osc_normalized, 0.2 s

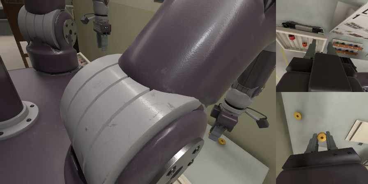R 489 -189 114, -1 0 -100, -93 -38 1, 29. L 327 439 264, 0 0 -100, 0 -100 0, 40. Base. Camera 12 -259 514, 54 62 -57, 80 -60 11

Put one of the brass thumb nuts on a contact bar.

[-0.016, 0.002, 0.008, 0.000, -0.004, 0.000, 1.00, -0.018, 0.002, 0.005, 0.000, -0.004, 0.000, 0.15, -0.266, 0.060, 0.002]
